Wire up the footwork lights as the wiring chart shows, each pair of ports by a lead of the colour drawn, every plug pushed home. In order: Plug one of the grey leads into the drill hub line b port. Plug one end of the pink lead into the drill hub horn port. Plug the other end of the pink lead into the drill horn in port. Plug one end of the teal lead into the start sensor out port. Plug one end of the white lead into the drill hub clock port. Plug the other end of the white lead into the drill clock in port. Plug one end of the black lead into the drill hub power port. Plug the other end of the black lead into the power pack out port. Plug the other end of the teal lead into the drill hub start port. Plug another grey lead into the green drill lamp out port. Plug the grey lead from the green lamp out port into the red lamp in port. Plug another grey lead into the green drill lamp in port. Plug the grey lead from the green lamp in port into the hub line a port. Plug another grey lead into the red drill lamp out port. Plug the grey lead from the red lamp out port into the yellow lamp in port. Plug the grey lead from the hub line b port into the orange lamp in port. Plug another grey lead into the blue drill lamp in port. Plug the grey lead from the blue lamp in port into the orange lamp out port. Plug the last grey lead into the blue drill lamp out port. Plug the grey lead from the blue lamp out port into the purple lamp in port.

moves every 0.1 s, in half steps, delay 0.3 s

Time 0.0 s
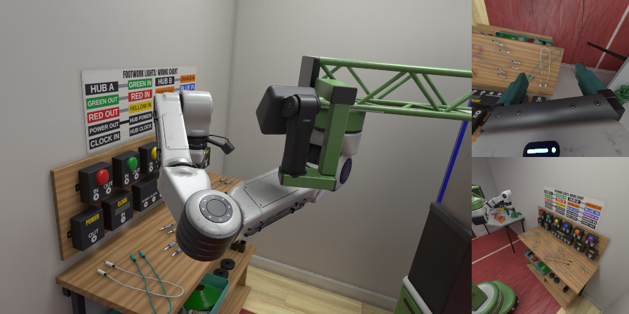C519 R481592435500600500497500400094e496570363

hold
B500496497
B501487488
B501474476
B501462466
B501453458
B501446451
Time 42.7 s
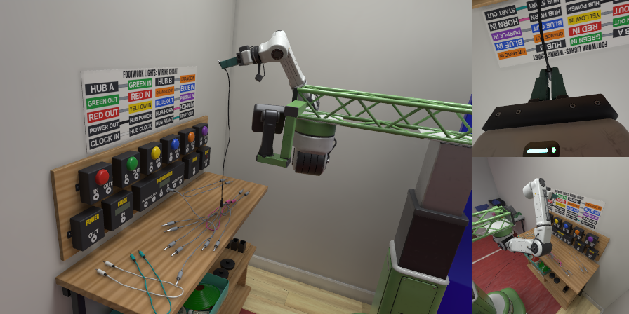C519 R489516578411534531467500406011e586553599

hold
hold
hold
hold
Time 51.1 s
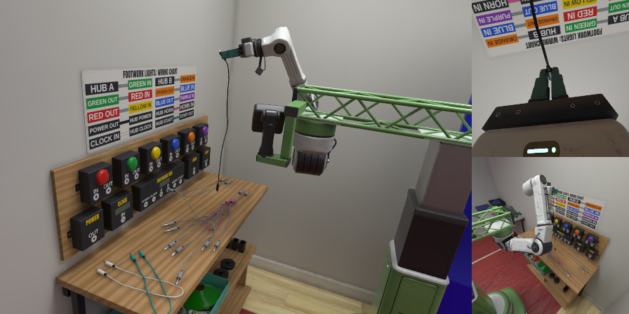C519 R488507577407526526473500404011e585552599

hold
hold
hold
hold
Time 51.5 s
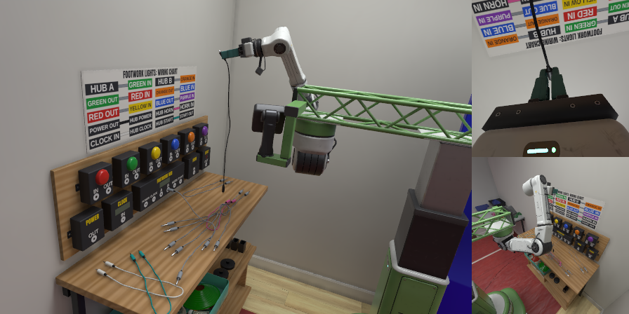C519 R488507577407526526473500404011e585552599

hold
hold
hold
hold
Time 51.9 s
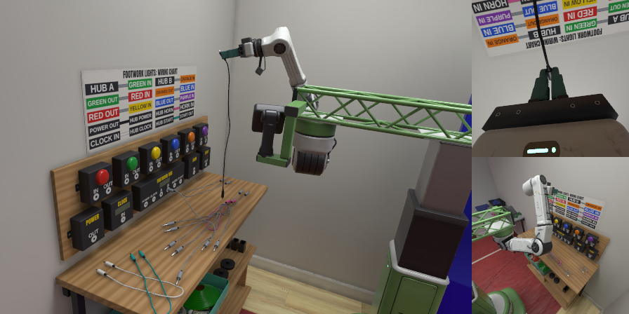C519 R488507577407526526473500404011e585552599

hold
hold
hold
hold
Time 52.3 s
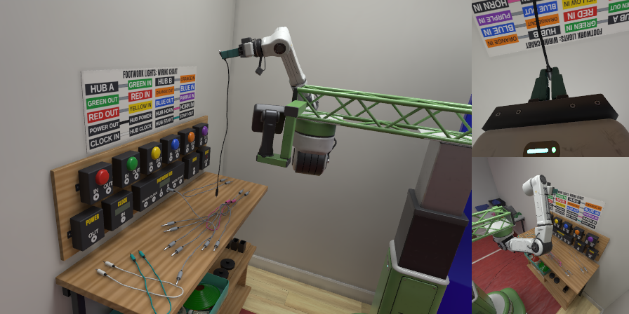C519 R488507577407526526473500404011e585552599

hold
hold
hold
hold
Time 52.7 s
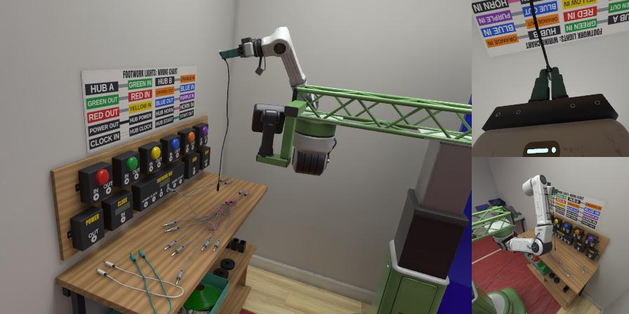C519 R488507577407526526473500404011e585552599

hold
hold
hold
hold
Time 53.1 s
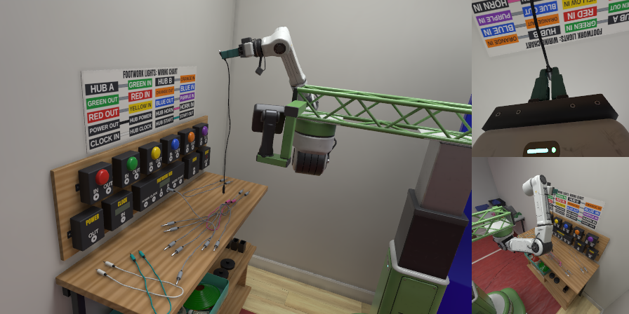C519 R488507577407526526473500404011e585552599

hold
hold
hold
hold
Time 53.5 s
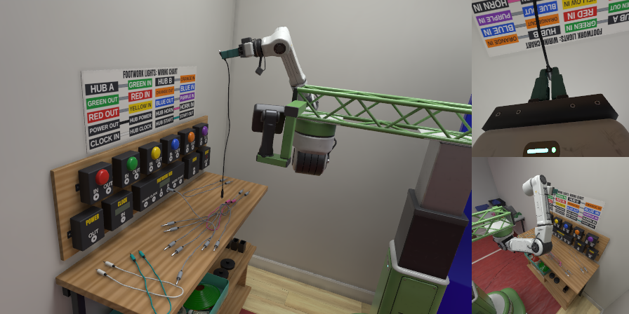C519 R488507577407526526473500404011e585552599

hold
hold
hold
hold
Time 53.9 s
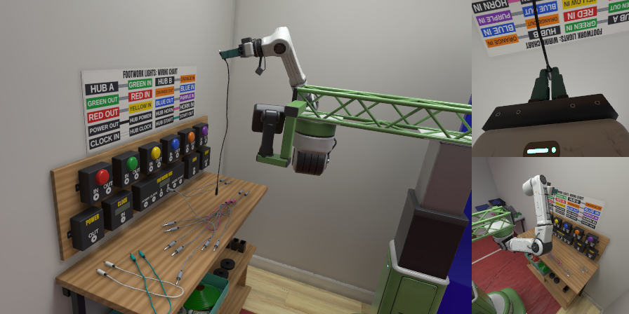C519 R488507577407526526473500404011e585552599

hold
hold
hold
hold
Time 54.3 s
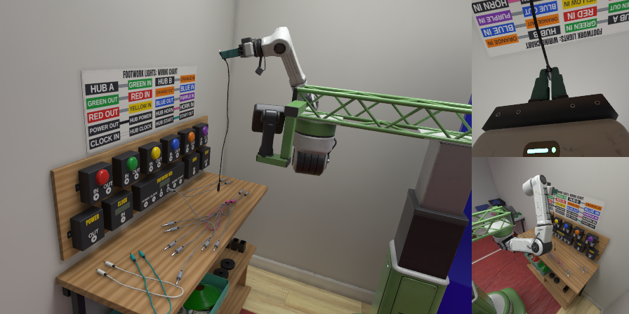C519 R488507577407526526473500404011e585552599

hold
hold
hold
hold
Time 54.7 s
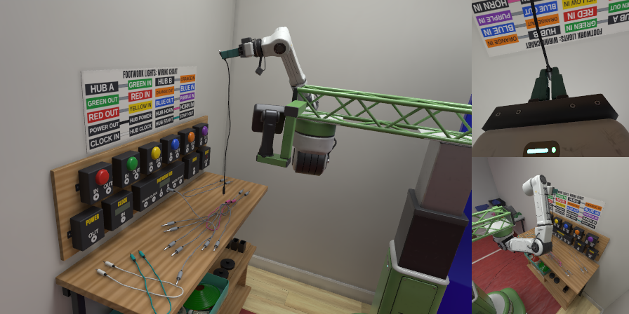C519 R488507577407526526473500404011e585552599

hold
hold
hold
hold
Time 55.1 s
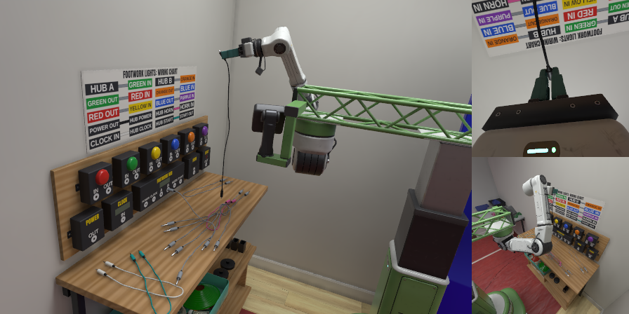C519 R488507577407526526473500404011e585552599

hold
hold
hold
hold
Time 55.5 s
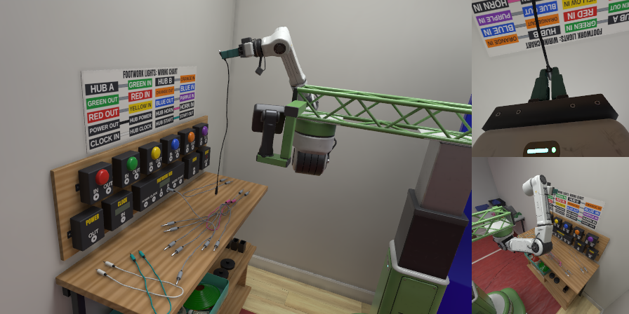C519 R488507577407526526473500404011e585552599

hold
hold
hold
hold
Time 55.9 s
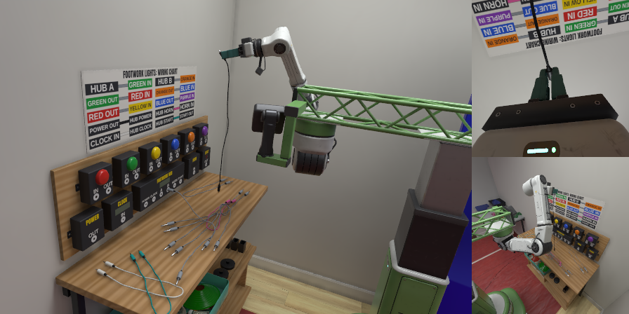C519 R488507577407526526473500404011e585552599

hold
hold
hold
hold
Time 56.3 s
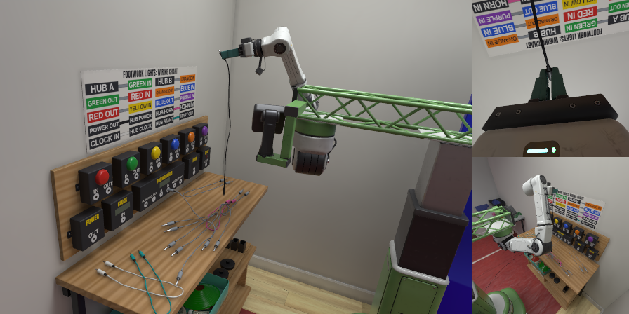C519 R488507577407526526473500404011e585552599

hold
hold
hold
hold
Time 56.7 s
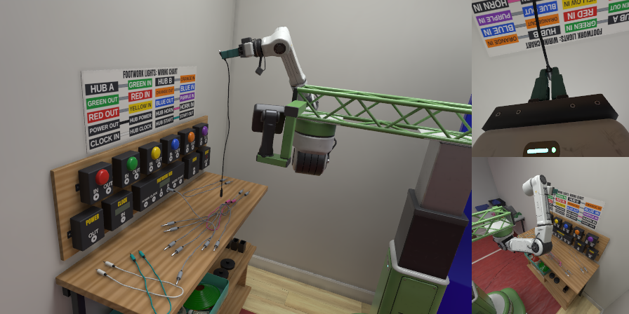C519 R488507577407526526473500404011e585552599

hold
hold
hold
hold
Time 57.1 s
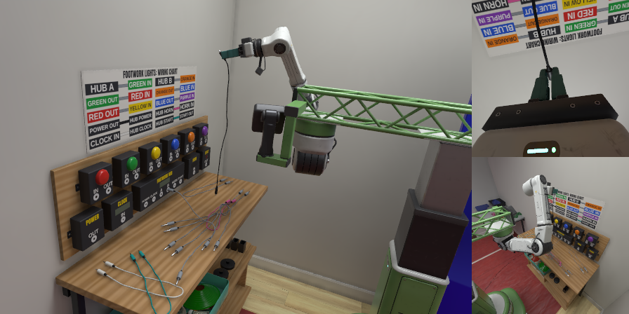C519 R488507577407526526473500404011e585552599

hold
hold
hold
hold
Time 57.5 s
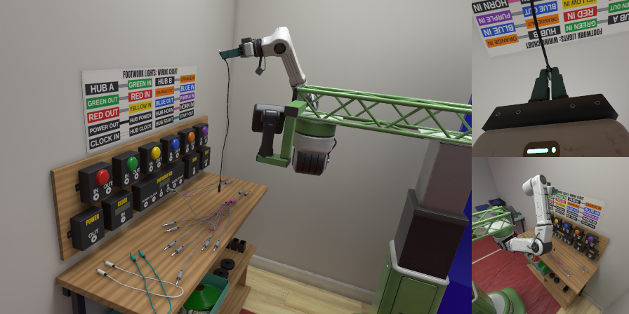C519 R488507577407526526473500404011e585552599

hold
hold
hold
hold
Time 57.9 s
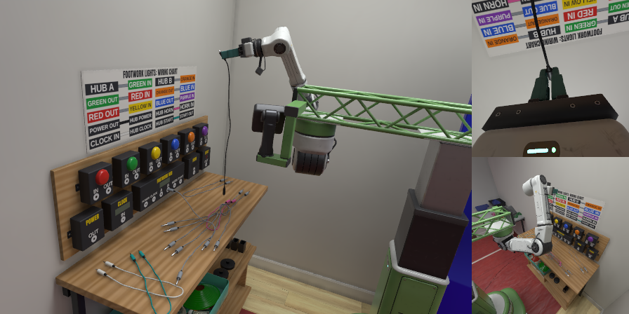C519 R488507577407526526473500404011e585552599

hold
hold
hold
hold
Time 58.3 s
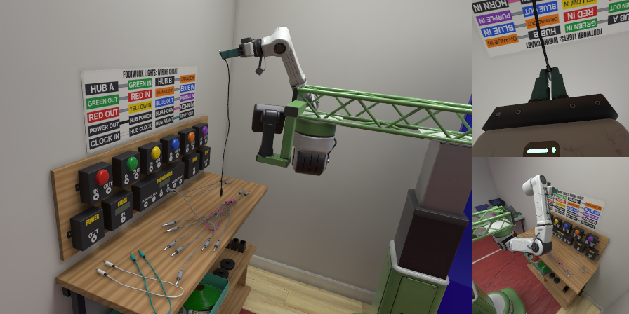C519 R488507577407526526473500404011e585552599

hold
hold
hold
hold
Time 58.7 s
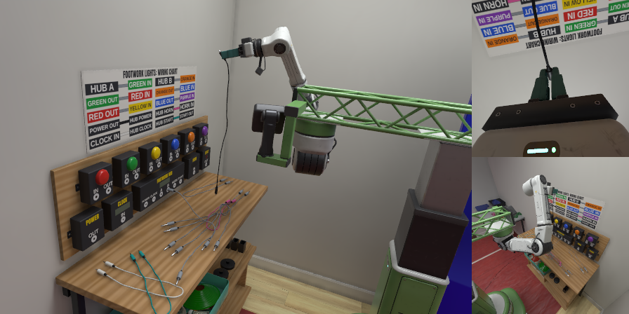C519 R488507577407526526473500404011e585552599

hold
hold
hold
R500502491500498500500
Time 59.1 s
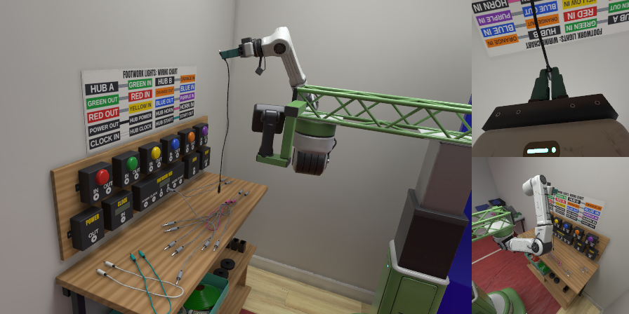C519 R488507577407526526473500404011e585552599

R500506482499496497500
R500510467498494495500
R501512452499490493500
R501516443499488493500
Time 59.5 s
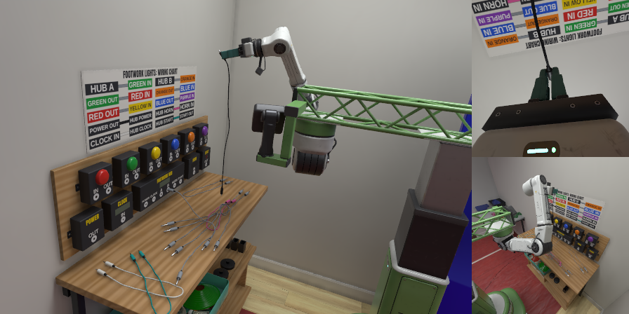C519 R488507577407526526473500404011e585552599

R502518441498488490500e479490498
R502518441498488490500
R500516440498488490500
R502516441498488490500
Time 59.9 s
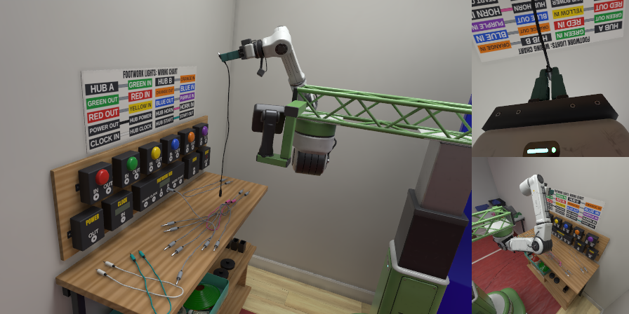C519 R489509570407530521478500402011e583551598

R502518441498488490500
R502518441500486491500
R502518441500486491500
R502516441498488490500
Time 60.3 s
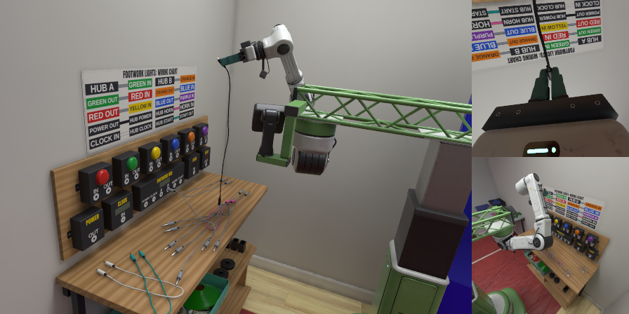C519 R489513556408537512487500401011e579548597

R502518441499488488500
R501520443501488489500
R503526448500488491500
R505540462501492494500
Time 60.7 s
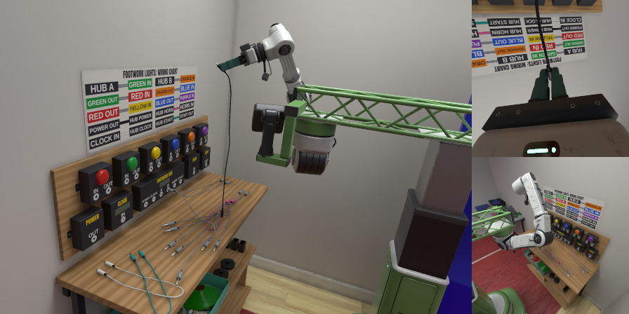C519 R489517545409542504496500400011e575545596

R505560480500494496500
R507580503499500497500
R510592525499506497500
R518598551499522493500
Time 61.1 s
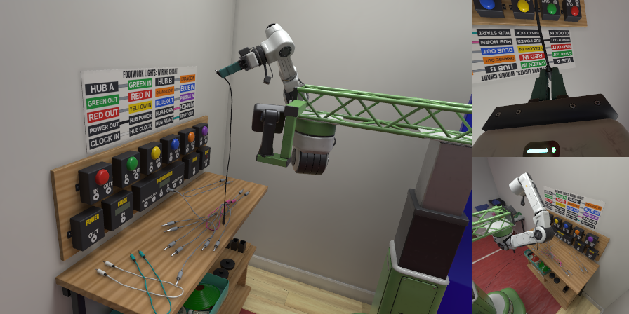C519 R490522534413549497504500400011e571543595

R524598574500536487500
R530598594498550481500
R535598608496560480500e566508496
R539596612493564481500e561506494
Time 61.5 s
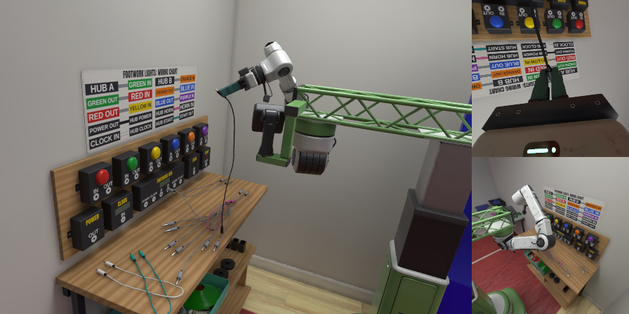C519 R492541538414551501498500400011e576553599

R541596613492566480500e554504495
R542596611489566481500
R543596609488566483500
R543596608485564484500e539492488
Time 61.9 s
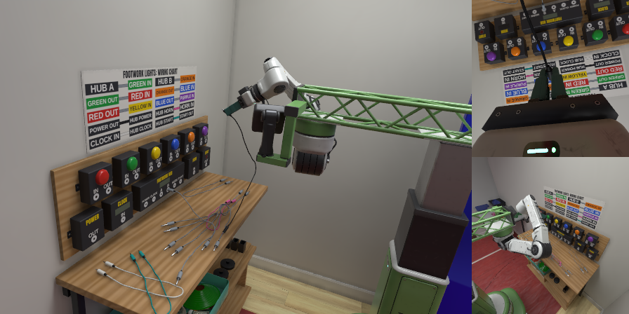C519 R499562559428562532459499409011e590557599

R544596606484562488500e537494487
R546596602485556490500e533516496
R546596598486548493500
R549598592487538494500
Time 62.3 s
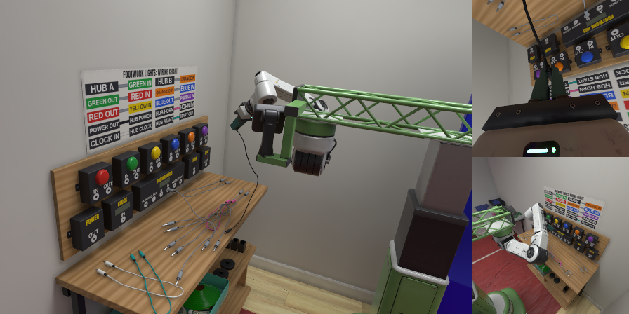C519 R506580579453572551426499433011e598557598

R550598591489530495500
R550600591488526497500
R550600589488524497500
R550600589490524497500
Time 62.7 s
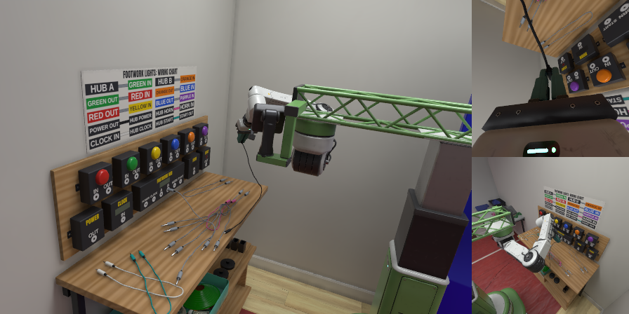C519 R516601600478580556406499465011e606564598

R549598588489524499500e528570493
R544596583491522500500
R538596578491516500500
R526592570494506499500
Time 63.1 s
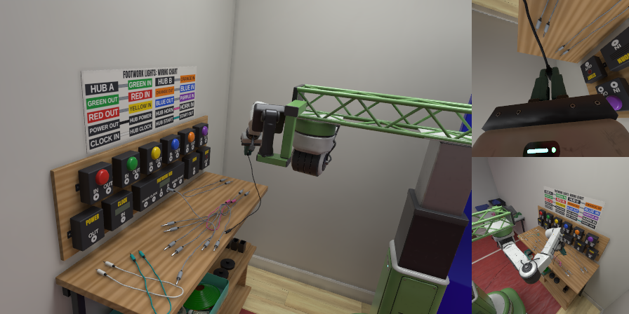C519 R527624621493585552401500486011e614577597

R518588564496498500500
R513586560496494500500e500554496
R512586557496492500500
R509584555497490501500
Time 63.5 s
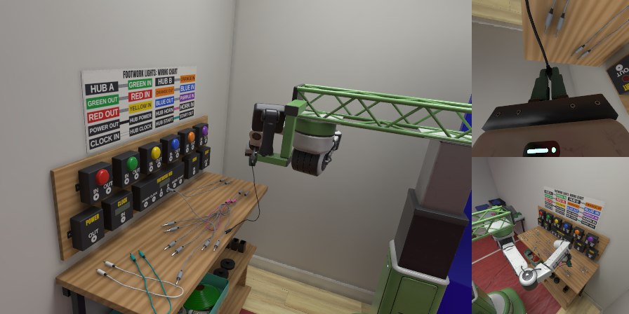C519 R535645638499589546400500497011e617590595

R508580553497488501500
R506576547498482499500
R502568541500478500500
R499554530502480501500e494536495
